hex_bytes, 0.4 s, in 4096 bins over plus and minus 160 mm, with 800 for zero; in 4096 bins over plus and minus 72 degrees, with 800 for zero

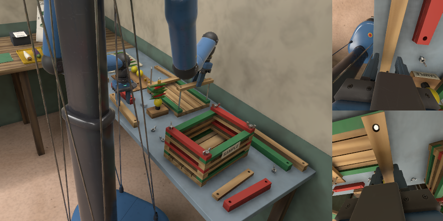R 197 674 1302, -18 98 -12, 56 0 -83, 29. L -167 782 1252, 0 100 0, 85 0 52, 42. Base. Camera 843, 4 55 84, 100 -7 0

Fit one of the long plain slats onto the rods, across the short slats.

80D7FE836800800800FFF8008008008008008008D7800800800
